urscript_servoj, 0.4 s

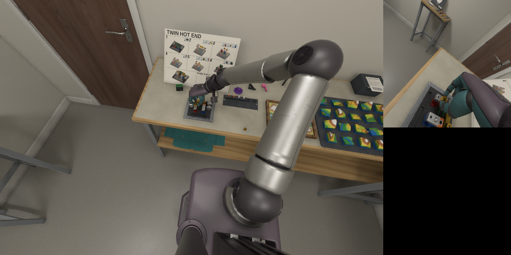R joints 15 56 36 94 18 30 -96, 522 214 87, 0 3 -100, 6 100 3, 7, tips 16 31 125, 15 61 125, 6 45 74, -9 40 66, -21 40 59. Torso joints 775. Base. Camera 7 163 791, 46 7 -88, 14 -99 0
servoj([0.2560, 0.9772, 0.6367, 1.6324, 0.3060, 0.5314, -1.6676])
rq_move(236)
set_thumb([0.016, 0.031, 0.125])
set_index([0.015, 0.061, 0.125])
set_middle([0.006, 0.045, 0.074])
set_ring([-0.009, 0.040, 0.066])
set_little([-0.021, 0.040, 0.059])
set_torso([0.775])
set_base([0.000, 0.000, 0.0000])

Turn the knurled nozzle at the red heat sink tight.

rq_move(246)
set_thumb([0.002, 0.035, 0.125])
set_index([0.029, 0.058, 0.126])
